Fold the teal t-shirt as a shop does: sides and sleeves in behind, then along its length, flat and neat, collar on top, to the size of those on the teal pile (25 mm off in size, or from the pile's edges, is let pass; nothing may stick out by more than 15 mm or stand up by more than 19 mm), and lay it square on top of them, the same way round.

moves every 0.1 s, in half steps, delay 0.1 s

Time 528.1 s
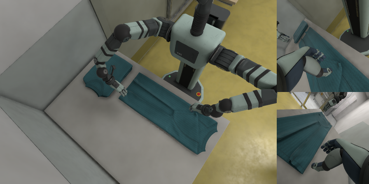C568 R443752353500600500578500437054t513506604i518572605m503572605r490573602e461666398 L565758313514598489576483438037t512485604i518436605m504436606r489435603e635673310

L500496500
hold
hold
R500502503 L492498511m500499500
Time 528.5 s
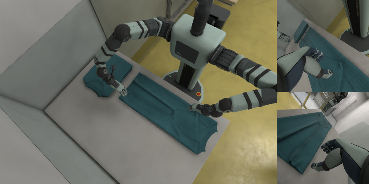C568 R443752353500600500578500437054t513506604i518572605m503572605r490573602e461666398 L564757313514598489576483438048t512491604i518431605m504431606r489430602e634672310

R500504503 L481498520i500499500r500499500
R500506503 L476500525
R501506501 L475500526501500501500t500501500m500499500
R501506501 L471498527
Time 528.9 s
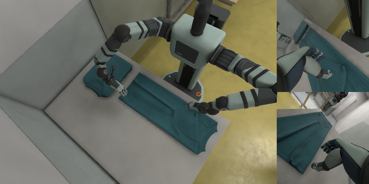C568 R443753353500600500578500437054t513506604i518572605m503572605r490573602e461666398 L560757317514598489576483438049t512491604i518430605m504430605r489429602e630670309

R501506501 L469498529i500499500r500499500
R501508501 L467500532501500501500
R503508503 L464500535t500501500i500499500m500499500
R503508503 L460500539501500504500
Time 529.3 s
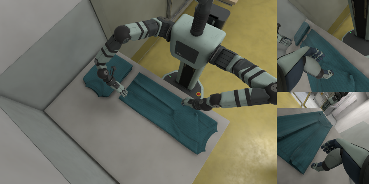C568 R443755353500600500578500437054t513506604i518572605m503572605r490573602e461667398 L553757323513599490577484438050t512492604i518429605m504429605r489429602e623667307

R501510504 L456498543t500501500i500499500r500499500e449496487
R501512501 L453498546
R501512501 L449500548503500503500t500501500i500499500m500499500r500499500
R501512501 L443500551
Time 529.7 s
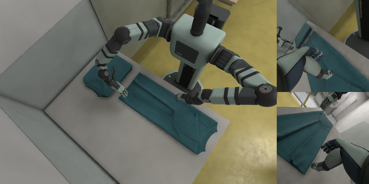C568 R443758353500600500578500437054t513506604i518572605m503572605r490573602e460669397 L542757333511599491577485438052t512493604i518428605m504429605r489428602e610665304

R503514503 L442500552501500504500t500501500i500499500m500499500r500499500
R503514503 L439502555501500504500
R503514503 L436502558501500504500t500501500m500499500
R503514500 L435500559503500503500
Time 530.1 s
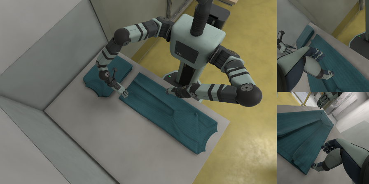C568 R443761353500600500578500437054t513506604i518572605m503572605r490573602e460670396 L529758344509599493577488437053t512493604i518428605m504428605r489427602e592663304

R503514500 L435500559504500504500
R504516501 L433502558503500506500e421514519
R504516501 L436502558501500504500e423516523
R504514501 L436504558501500504500
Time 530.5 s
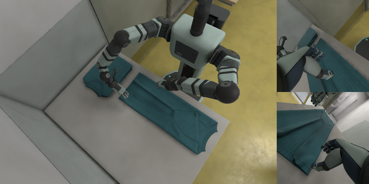C568 R443765353500600500578500437054t513506604i518572605m503572605r490573602e459673395 L513758357507600495577491437054t512494604i518427605m504427605r489427602e574664309

R501514501 L435506556503500506500
R501514501 L437508554503500506500
R504512501 L442512552504500504500
R506512500 L444514549504500504500
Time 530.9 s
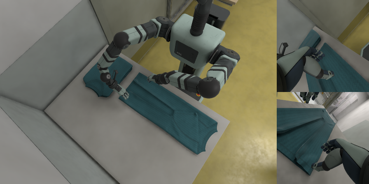C568 R443768353500600500578500437054t513506604i518572605m503572605r490573602e459675395 L499760370504600497578495437054t512494604i518427605m504427605r489427602e558667316

R506512500499500501500 L449516545503500506500
R504510501 L451518542
R504510501 L457518539501500504500
R503508500 L464518535
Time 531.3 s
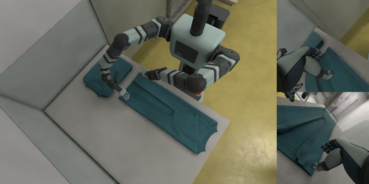C568 R443771353500600500578500437054t513506604i518572605m503572605r490573602e459677394 L487764380502600499578498437054t512494604i518427605m504427605r489427602e546672324

R503508500 L468516530
R504508501 L472516526501500501500e476532516
R504506501 L476516522e479530516
R503504500 L479520519
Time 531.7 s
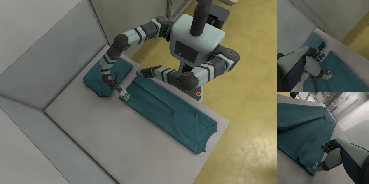C568 R443773353500600500578500437054t513506604i518572605m503572605r490573602e458679393 L479768386501600500578499437054t512494604i518427605m504427605r489427602e539678329

R503504500 L483524517
R503504500 L486524517
R503504500 L486522514e487532507
L495514509e493524502
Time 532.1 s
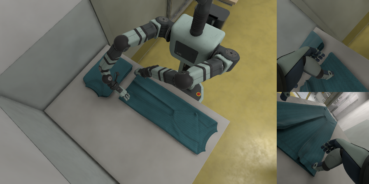C568 R443775353500600500578500437054t513506604i518572605m503572605r490573602e458680393 L475773390501600500578499437054t512494604i518427605m504427605r489427602e535683334

L500504503e497512500
hold
hold
R504498501
L503498500
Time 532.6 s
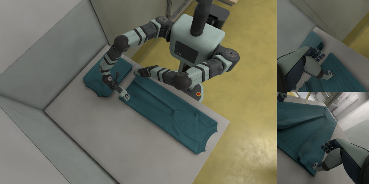C568 R443775353500600500578500437054t513506604i518572605m503572605r490573602e458680393 L474775391501600500578499437054t512494604i518427605m504427605r489427602e534686334

L504498499
hold
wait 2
R503502500 L503502500
R504506501 L504506499
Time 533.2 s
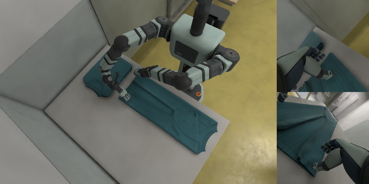C568 R444775353500600500578500437054t513506604i518572605m503572605r490573602e458680393 L474775390501600500578499437054t512494604i518427605m504427605r489427602e534686334

R506512500 L503512497
R506516500 L503516494
R504516499501500499500 L503516494
R506516497 L501516496e501526490
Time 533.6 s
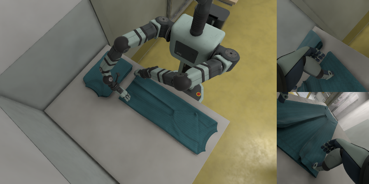C568 R444778353500600500578500437054t513506604i518572605m503572605r490573602e458682393 L474777390501600500578499437054t512494604i518427605m504427605r489427602e534688334

R506512500 L503514497e501526490
R506508500 L503508497500500503500e501518493
L501504499e503516491
L503500500500500500500e503508494
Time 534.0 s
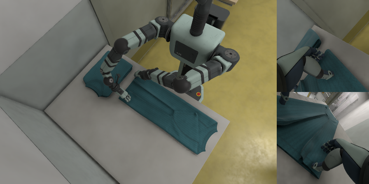C568 R444781353500600500578500437054t513506604i518572605m503572605r490573602e457685392 L474781389500600500578500437054t512494604i518427605m504427605r489427602e534692332

hold
hold
hold
hold
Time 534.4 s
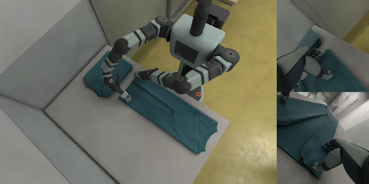C568 R444781352500600500578500437054t513506604i518572605m503572605r490573602e457685392 L474781388500600500578500437054t512494604i518427605m504427605r489427602e534693331

hold
R506498500
hold
R503498500
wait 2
R504500501 L503500500
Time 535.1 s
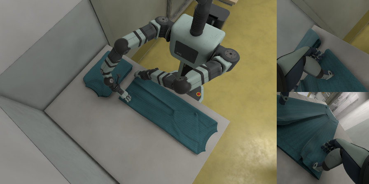C568 R445781352500600500578500437054t513506604i518572605m503572605r490573602e457685392 L474781388500600500578500437054t512494604i518427605m504427605r489427602e534693332

R504502501 L503504500
R503504500 L503506500
R503506500 L501506501
R501506501 L501506501
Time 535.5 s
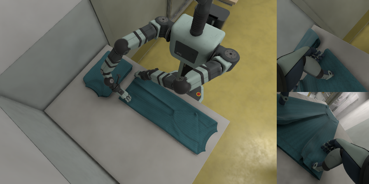C568 R445782352500600500578500437054t513506604i518572605m503572605r490573602e457686392 L474782389500600500578500437054t512494604i518427605m504427605r489427602e534694332

R501504501 L503506500
R503504500 L503506500
R504506501 L503506500
R504506501 L503508500
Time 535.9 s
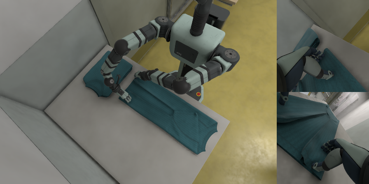C568 R445783352500600500578500437054t513506604i518572605m503573605r490573602e457687392 L474783389500600500578500437054t512494604i518427605m504427605r489427602e534695332

R503506500
Li500499500
R501504501m501501500 Lt501500500
hold
Ri499501500
Ri499501501 Li500498500
R503504503499500499500m500501501 Lm500499500
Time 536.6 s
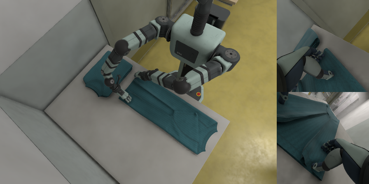C568 R445784352500600500578500437055t513505604i518572605m504573605r490573602e457688392 L474783389499600500578501437054t513494604i518428605m504427605r489427602e534695332

hold
Ri500501500m500501501
Rt500503500i500499499m500498500r500498500 Lt500499500i499500500m500500501r500503500
Ri500498499 Lt500491500i500505500m500502500r500506500
R501506501i500501500m500499500r500497500 Lt501482499i500509500m500505500
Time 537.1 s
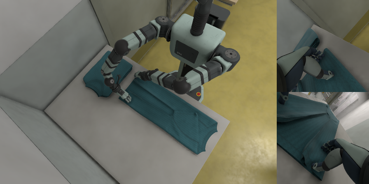C568 R445784352500600500578499437054t513505604i517572606m504573606r490573602e457688392 L474783389499600500578501437054t513494604i518427605m504427605r489427602e534695332

Rt500512499i500496500m500496499r500495500 Lt502477497i500512499m500507499
Rt501521498i500491500m500494499 Lt501483497m500507500r500504500
Rt501521497i500490499m500493499 Lt500492498i500508499m500507500r500507500
R504504501t502522495i500487498m500492499r499495500 L504506499t500499500i500504500m500504500r500505500
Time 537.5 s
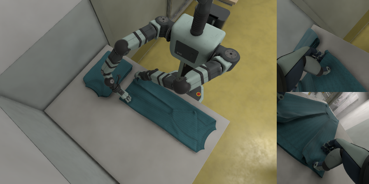C568 R445784352500600500578500437043t513513604i517569605m504569605r490568602e457688392 L474784389499600500578500437028t514476603i518437605m504434604r489433602e534695332

Rt501511498i500491499m500493500r499493500 Lt499506502i500499501m500500501r500501500
R503504503t500502501i500495500r500492500 Lt499512502i500494501m500496501r500496500
Rt499496503m500496501r500493500 Lt499513502i500493501r500494500
R500504503t499495502i500499500r500494500 Lt500513501i500493500m500496501
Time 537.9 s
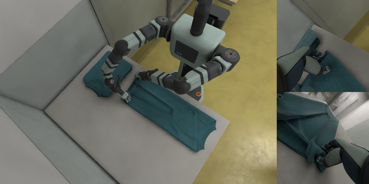C568 R445784352501600499578499437017t514530601i517559604m503561604r489561603e456688392 L474783389499600500578501437028t513478604i518439605m504436605r489437603e534695332

R500506503 Lt500510500i500494500m500496501
Rt499496501m500498500r500497500 Lt500508500i500495500
Rt499495501i500501500 Lt500506500i500496500
Rm500499500 Lt500499500i500499500m500499500r500503500
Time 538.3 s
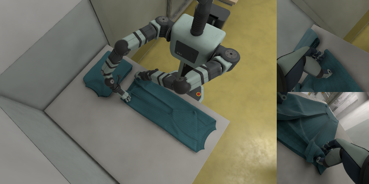C568 R445784352501600499578499437019t514527603i517558604m503559605r489556603e456688392 L474783389499600500578500437044t512490604i518433605m503433605r489432602e534695332

Rt499492502i500503501m500502501r500503500 Lt501488499i500505500m500502500r500506500
Rt499490502i500505501m500505501r500508500 Lt502477496i500511499m500505499
Rt499489502r500508499 Lt503469492i500517497m500508499
Rt500489501i500505500m500505500r500506499 Lt502477493m500509498r500504500
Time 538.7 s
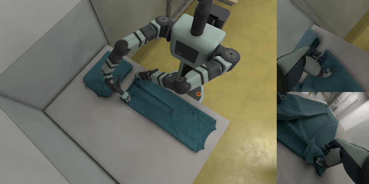C568 R445784352501600499578499437024t513524604i517560605m503560605r489558603e456688392 L474783389499600500578500437034t513482604i517436605m503435604r489437603e534695332

Rt500489500m500504500 Lt500492499i500508499m500506500r500506500
Rt500489500i501503500 Lt499503503i500503501r500507500
R501506504 L504506499t499506503i500501501m500502501r500506500
R501504504t500492501i501502501 Lt499505502m500502501r500505500
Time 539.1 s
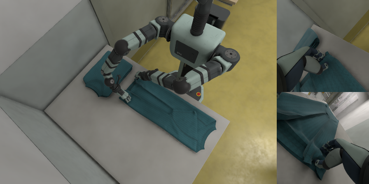C568 R445784352501600499578499437036t512516604i517564605m503565605r489564602e457688392 L474784389499600500578500437009t514465601i518446604m503443604r489443603e534696332

Lt499505502r500504500
R501506501t500503500i500497500m500497500r500497500 Lt500505502i500499501r500502500
Rt501506500m500499500r500496500 Lt500507502i500496501m500498501r500497500
Rt501518497i499491498m500496499 Lt500510502i500493501m500495501r500493499
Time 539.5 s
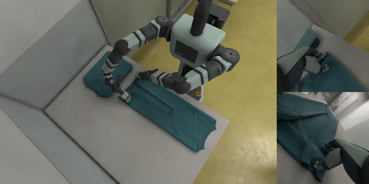C568 R445784352500600499578499437041t512511604i518565606m503565605r489564602e457688392 L474784389499600500578501437012t513471603i518447604m503444604r489447603e534696332

R503506503t502529493i499485497m500493499r500497500 Lt500511502i500492501r500492499
Rt503529491i499484496m500491498r500497500 Lt500511501i500492501m500495501
Rt502517495m500493499r500495500 Lt500510501i500493501m500496501
Rt500503500i500494499m500495500r500494500 L506506500m500496501
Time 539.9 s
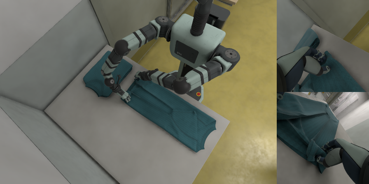C568 R445784352501600500578499437008t514535600i517554604m503558604r489559602e457688392 L474784389499600500578501437024t513478604i517442605m503441605r489440602e534695332

R500504503t499497502i500497500m500498501r500494500 Lt500507501i500494501
R500506503t499495503r500495500 Lt500505500
Rt499494503i500498501r500496500
Rt499494502i500499500r500498500 Lt500497500i500502500m500503500r500503500
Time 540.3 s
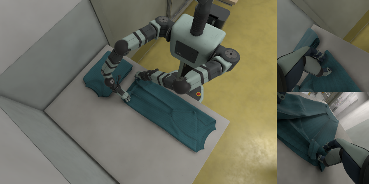C568 R445784352501600499578499437007t514534601i517553604m503556604r489553602e456688392 L474783389499600500578500437033t512484605i517439605m503438605r489439602e534695332

Rt500493502i500502501m500501501r500502500 L503506500t501493499i500504499m500501500r500505500
Rt499490502i500505501m500502501r500506500 Lt501482496i500509498m500504499
Rt500490502i500505501m500503501r500507500 Lt503473491i500515496m500507498r500504500
R500506503t499490502i501506501r500505500 Lt502476492i500514496m500507498
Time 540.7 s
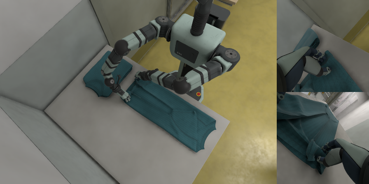C568 R445784352501600499578499437013t513529603i517553605m503556605r489554602e456688392 L474783389500600500578500437024t513478604i517442605m503440605r489443602e534695332

Rt500491502m500502501 L504506499t501488496i500509498m500505499r500504500
Rt500492502i501505501m500502501 Lt500497500i500504499m500502500
R503506503t500492501 L504506499t500501501i500503500m500501501r500504500
Ri500504500 Lt500503502i500502500r500504500
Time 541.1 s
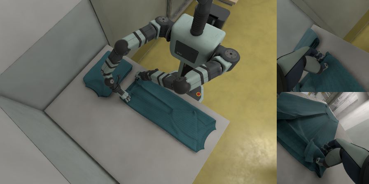C568 R445784352501600499578499437022t513523604i518557605m503558605r489558602e456688392 L474784389499600500578500437006t514465601i518448604m503445603r489446602e534695332

R500506503t500493500 Lt499504502i500501501
Rt500503500i500496500m500496500r500497500 L504508499t500496499i500505499m500503500
Ri500496500m500494500r500495500 Lt501486494i499510496m500506498r500502500
Ri500495500 Lt502480491i499514495m500507498
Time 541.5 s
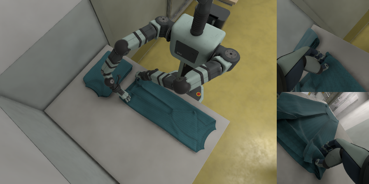C568 R445784352501600499578499437026t513519604i518559605m503558606r489558602e457688392 L474784389499600500578501437007t513468602i518449604m503446604r489450602e534695332

Rt500505500i500495500m500494500r500495500 L504506499m500507498
Rt500505500i500495500m500494499r500495500 Lt503481491i500513495r500502500
Rt500505500i500495500m500494499r500495500 L504508499t503480491i500514495m501507498r500503500
Rt500505500i500495500m500494500r500495500 Lt503480490i500515494
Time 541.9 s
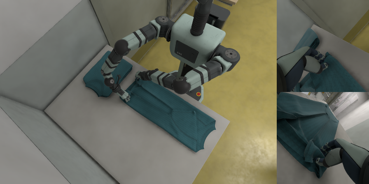C568 R445784352501600499578499437016t513523605i518552605m503553606r489552602e456688392 L474784389500600500578500437003t513465602i517451604m503449604r489451602e534695332

Rt500506500i500495500m500494500r500495500 Lm501507498r501503500
R503504503t500506500i500494500m500494500r500495500 L504506499t503479490i499516494m500508498
Rt500507499i500493499m500493499r500495500 Lm500508497
Rt500508499i500493499m500493499r500495500 Lt503478489r500503499
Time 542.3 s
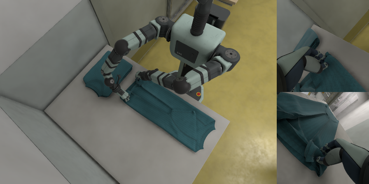C568 R445784352501600499578499437008t513527605i518548606m503547606r489546602e457688392 L474783389499600500578500437003t513465602i517451605m504450605r490452603e534695332

Rt500503499i500493498m500493499r500494500 Li500517493m500508497
Ri499493498m500498499r500494500
R500508503t500510497i499495498m500496498
R500506503t502522493i498490496m501494497 Lt504477489r500502500
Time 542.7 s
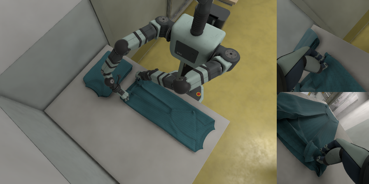C568 R445784352501600499578499437004t513526605i518543606m503543606r489541603e457688392 L474783389500600500577500437002t512466602i513451605m503451604r489454602e534695332

Rt503531486i498484492m501491495
Rt504534484i498482491m501490494 Lr500502500
R501506501 Li503517493r500503499
Lt504476488m501508497
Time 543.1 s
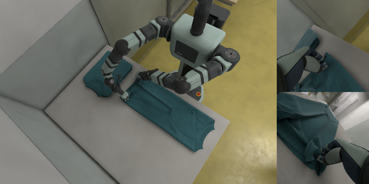C568 R445784352501600499578499437001t513529605i518543606m502542605r488540604e457688392 L474783389500600500577500437001t512465603i513451605m503452605r489454603e534695332

Rm503491495
hold
Rr502494497
L504506499
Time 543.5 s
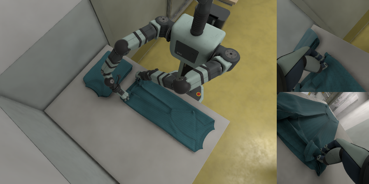C568 R445784352500600499578499437001t514529605i518543606m506542605r488540604e457688392 L474783389500600500577500437001t512466603i514451605m504452605r489455603e534695332

hold
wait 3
R503502503 L506502497
R504496501 L507496496
R506488500501500501500 L507488496
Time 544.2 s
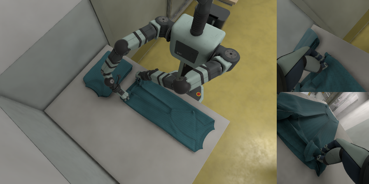C568 R445783352501600499578499437001t514529605i518543606m506542605r489539603e457688392 L474783389500600500578500437001t512465603i514451605m504452605r489455603e534695332

R507478498 L508480494i503518493
R510470496 L511472494
R513468496 L513470493
R513468493 L513470490m500508496r501502500
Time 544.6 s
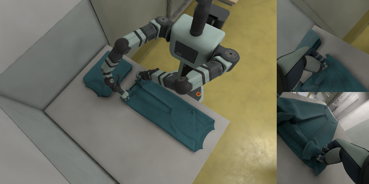C568 R446779351500600500578500437001t514529605i518543606m506542605r489538603e458683391 L476779387500600500578500437001t512465603i513452605m504452605r489456602e535691330

R514470491 L514472491t504475487i503518492
R514474491 L514474491
R514478491 L513478493
R513482493 L511482494t503475487
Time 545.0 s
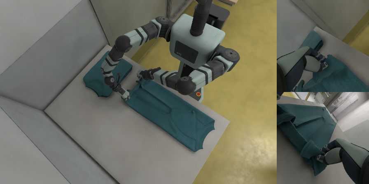C568 R448773349500600500578500437001t514529605i518543606m506542605r489538603e461678391 L478773385500600500578500437001t513465603i517452606m503453605r490457603e538686328

R510486496 L510486496
R507492498
Li499519492
hold
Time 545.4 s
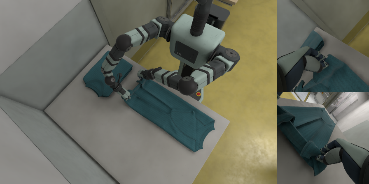C568 R450771348500600500578500437001t514529605i518543606m506542605r489538603e462676390 L479771384500600500578500437001t514465603i518452606m503453605r490457603e539684326

hold
Lr500502499
Lm501508496
hold
hold
hold
R503498500
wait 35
L503498500
R507492498 L506492497
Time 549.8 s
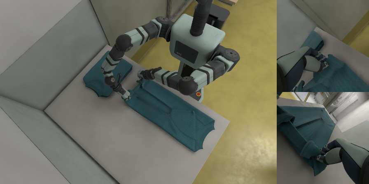C568 R449771348500600500578500437001t514529605i518543606m506542605r489538603e462676390 L479771384500600500578500437000t515466603i519452606m504453605r490458602e539684327

R511484494 L511484494
R514480491 L514480491
R517478491 L515478490
R518474490 L518476490
